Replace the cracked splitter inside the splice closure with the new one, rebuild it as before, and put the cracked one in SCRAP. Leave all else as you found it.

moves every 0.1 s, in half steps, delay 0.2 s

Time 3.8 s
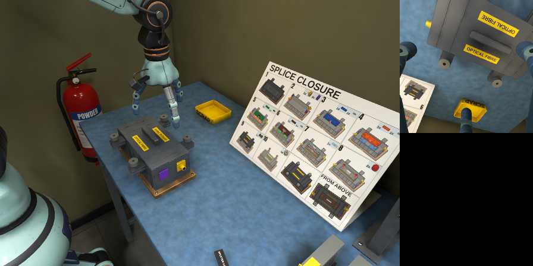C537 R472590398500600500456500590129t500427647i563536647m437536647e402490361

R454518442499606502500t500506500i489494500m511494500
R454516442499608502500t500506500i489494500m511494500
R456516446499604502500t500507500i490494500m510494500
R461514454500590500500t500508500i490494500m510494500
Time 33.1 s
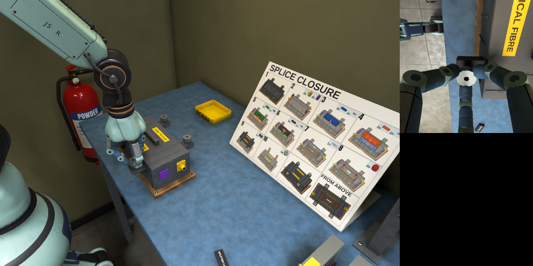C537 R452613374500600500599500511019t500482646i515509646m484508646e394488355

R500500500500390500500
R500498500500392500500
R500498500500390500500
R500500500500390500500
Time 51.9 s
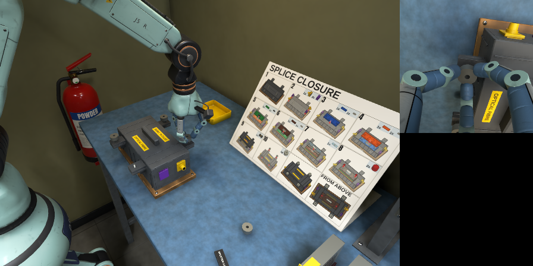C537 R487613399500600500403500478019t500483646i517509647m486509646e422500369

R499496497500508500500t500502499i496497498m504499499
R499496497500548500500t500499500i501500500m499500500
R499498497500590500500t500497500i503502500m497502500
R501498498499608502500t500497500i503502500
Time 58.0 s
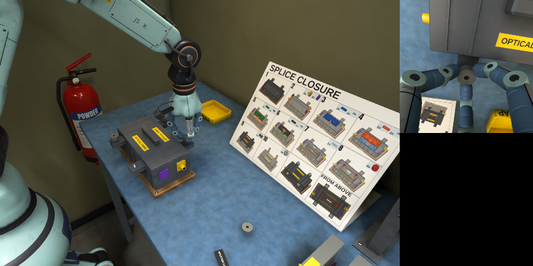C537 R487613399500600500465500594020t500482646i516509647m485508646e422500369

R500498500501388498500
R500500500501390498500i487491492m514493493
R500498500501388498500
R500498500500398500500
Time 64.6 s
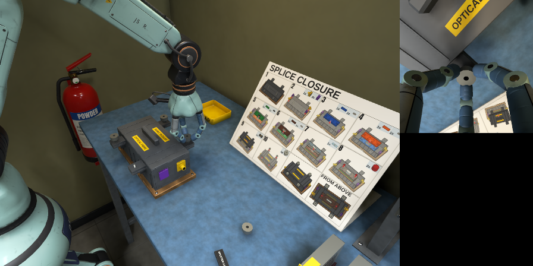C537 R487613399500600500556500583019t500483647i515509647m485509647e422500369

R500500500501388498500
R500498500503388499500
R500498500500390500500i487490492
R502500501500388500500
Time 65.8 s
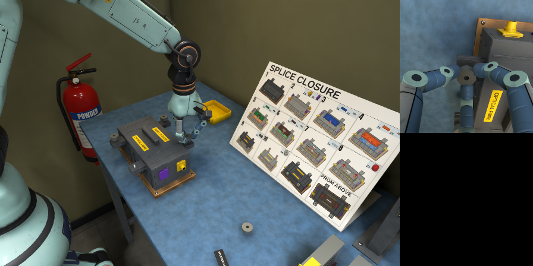C537 R487613399500600501402500479019t500483647i516509647m485509647e422500369

R500498500t500509496i489493495m511494495
R500498500500508500500t500503499i496497499m504498499
R500498500500546500500t500499500i501500500m499500500
R500498500500588500500t500497500i502501500m497501500
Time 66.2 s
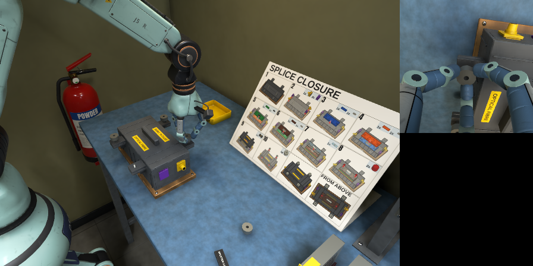C537 R487613399500600500403500478020t500482647i516509647m485509647e422500369

R500498500500608500500t500495499i503503499m496502499
R500500500499610502500
R500500500499610502500t500498500
R500500500497612501500
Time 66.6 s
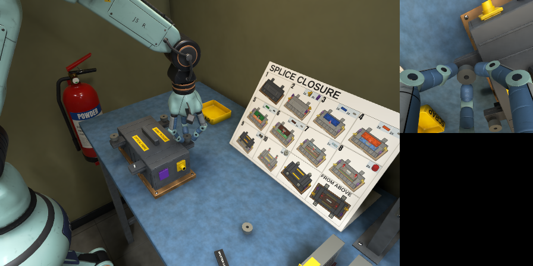C537 R487612399500600501409500542027t500478647i519510647m482511647e422500369

R500500500498610499500m499500500
R500500500500610500500
R500500500500610500500
R500500500499608502500
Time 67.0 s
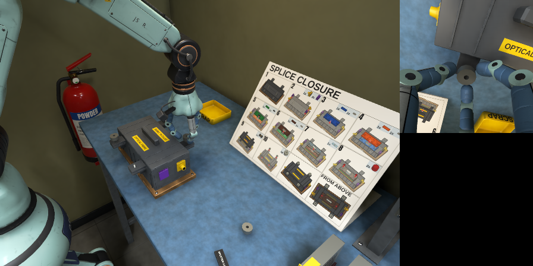C537 R487612399500600500461500592030t500477647i520512647m481512646e422500369

R500500500499610502500
R500500500500612500500
R500500500500610500500
R500500500500610500500
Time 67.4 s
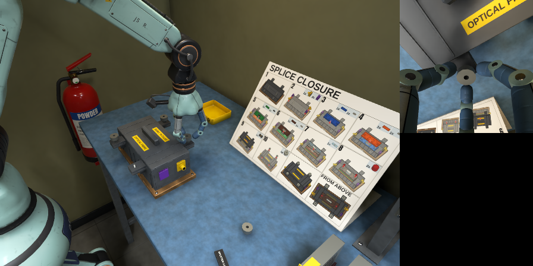C537 R487612399500600500552500585031t500477647i520512647m480512646e422500369

R500500500500608500500
R500500500500608500500
R500500500499610502500
R500500500499610502500
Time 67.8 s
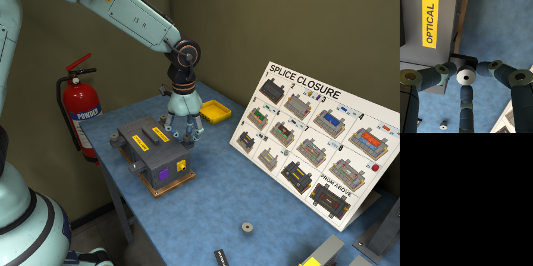C537 R487612399500600500598500519031t500477647i520512647m480512646e422500369

R500500500498612499500
R500500500498612499500
R500500500500610500500
R500500500500610500500
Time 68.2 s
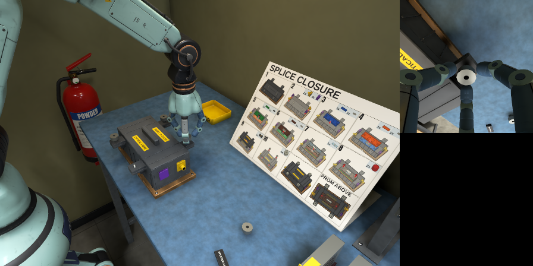C537 R487612399500600500579500439031t500477647i520512647m480512646e422500369

R500500500500612500500
R500500500500610500500
R500500500499608502500
R500500500499612502500
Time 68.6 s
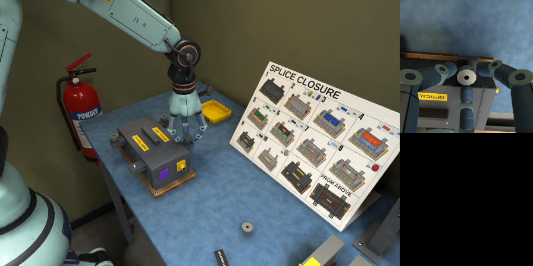C537 R487612399500600500508500400031t500477647i520512647m480512646e422500369

R500500500498610499500
R500500500498602499500
R500500500500564500500
R500500500500522500500
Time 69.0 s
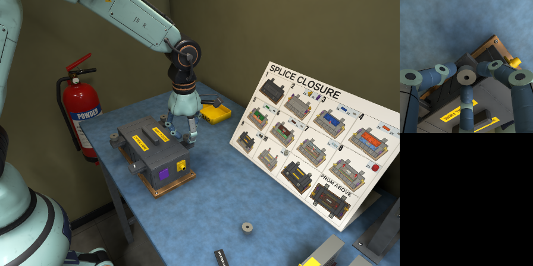C537 R487612399500600500432500427031t500477647i520512647m480512646e422500369

hold
hold
R500502500t500505500i496498500m504497500
R500506500
Rt500505500i496498500m504497500
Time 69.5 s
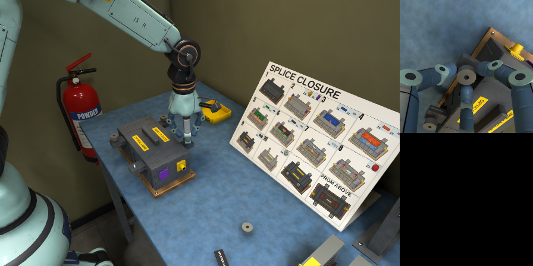C537 R487612399500600500419500441031t500477647i520512647m480512646e422500369

R500502500500492500500t500501500i496497500m502499500
R500500500500454500500i498499500m500500499
R500500500500412500500t500505497i495497497m506497497
R500500500500394500500t500509496i491494495m511494495
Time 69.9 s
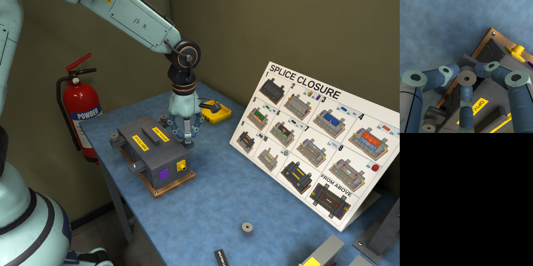C537 R487613399500600500421500439023t500481647i517510647m483510647e422500369

R500500500502390501500t500512494i488490492m514492493
R500498500502390501500
R500498500501388498500t500511495
R500498500501390498500
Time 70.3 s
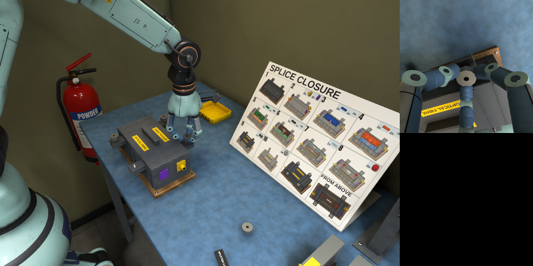C537 R487613399500600500482500402020t500482646i515510646m485509646e423500369

R500498500500388500500
R500498500500390500500
R500498500502390501500
R500498500502390501500i489489493
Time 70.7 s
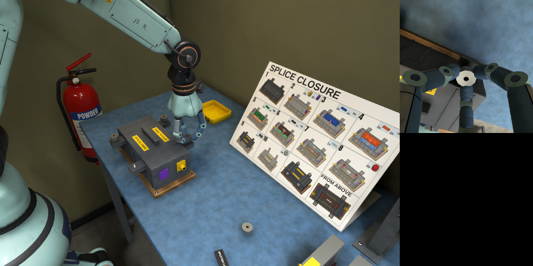C537 R487613399500600500561500421019t500482646i515510646m485509646e422500369

R500498500500388500500
R500498500501388498500
R500498500501388498500
R498498499500392500500
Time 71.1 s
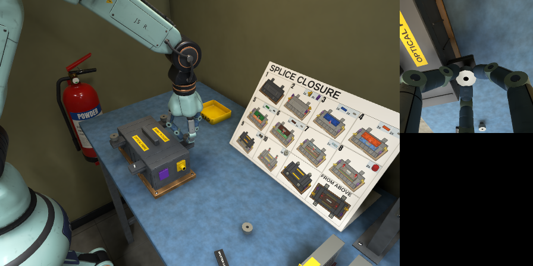C537 R487613399500600500600500493019t500482646i515510646m485509646e423500369

R498498499500390500500
R500498500500390500500
R498498499500390500500
R498498499500388500500
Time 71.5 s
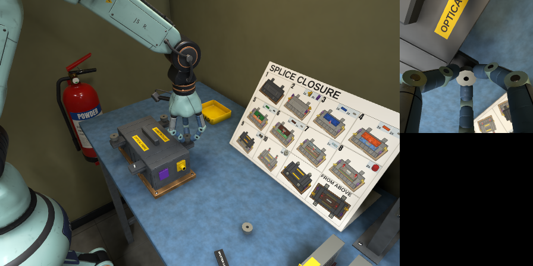C537 R487613399500600500579500561019t500482646i515510646m485509646e422500369

R500498500502388501500
R498498499500388500500i489489493m511492494
R498498499500390500500
R500498500500390500500
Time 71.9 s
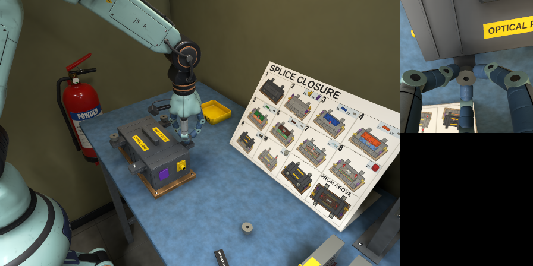C537 R487613399500600500496500600019t500482646i515509646m485509646e423500369

R501498498500390500500
R501498498501392498500
R500498500500390500500i490488493
R501498498500390500500
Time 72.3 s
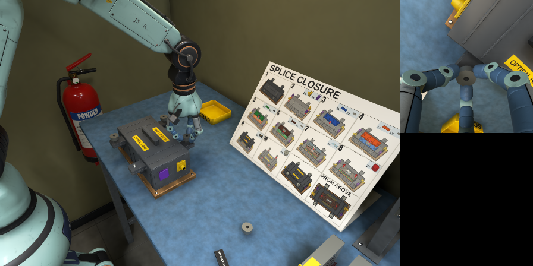C537 R487613399500600500423500563019t500482646i515509646m485509646e422500369

R501498498502396501500
R500498500502436501500
hold
Rt500508497i493491495m507495497
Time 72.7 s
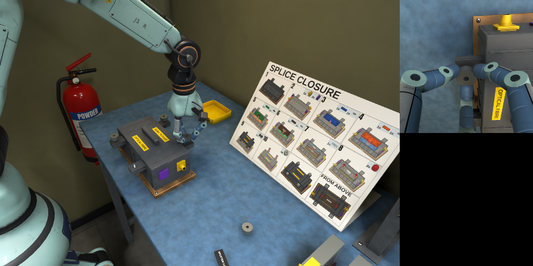C537 R487613399499600500401499487019t500482646i515509646m485509646e422500369

hold
Rt500509496
hold
Rt500505498i497495498m503497498
R501496498t500499500i499500500m500499500
R501496498498526499500t500498500i502501500m498501500
R500498500498572499500t500496500i503502500m497502500
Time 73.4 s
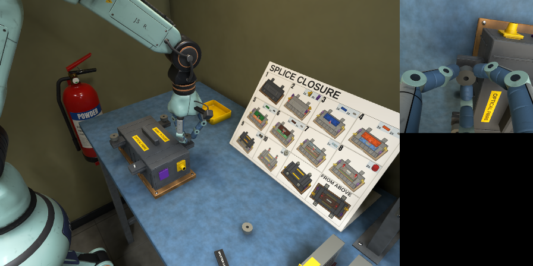C537 R487613399499600500402499478020t500482646i516509646m485509646e423500369

R500500500500606500500
R500500500500614500500i502501500
R500500500500618500500m499500500
R500500500500618500500m499500500
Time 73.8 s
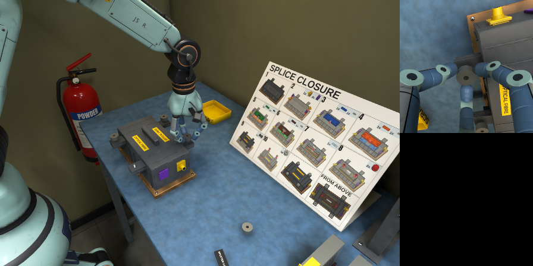C537 R487612399500600500403500525027t500478647i518511646m482511646e422500369

R500500500499618502500
R500500500499618502500
R500500500499616502500
R500500500500616500500
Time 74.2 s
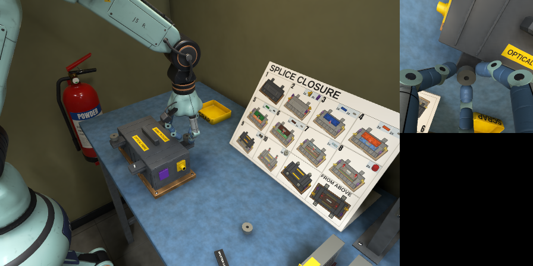C537 R487612399500600500459500591029t500477647i519511646m481511647e422500369

R500500500498616499500i501500500
R500500500499616502500
R500500500500618500500
R500500500500618500500
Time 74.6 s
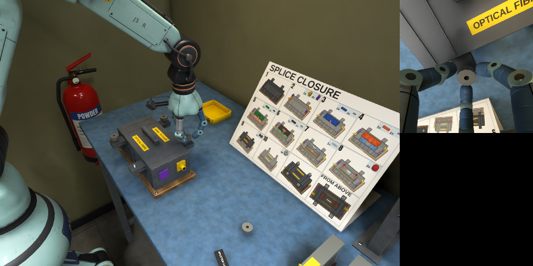C537 R487612399500600500534500594029t500477647i519511646m481511647e422500369

R500500500500616500500
R500500500499616502500
R500500500499614502500
R500500500500616500500
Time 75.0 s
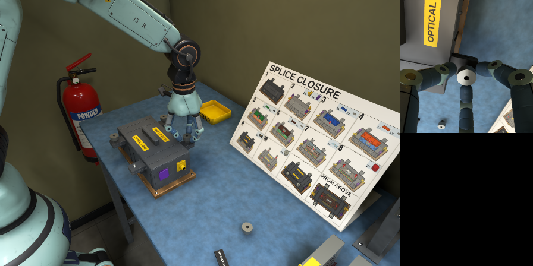C537 R487612399500600500598500521030t500477647i520511646m481511647e422500369

R500500500498618499500
R500500500498618499500
R500502500500616500500
R500504500500616500500
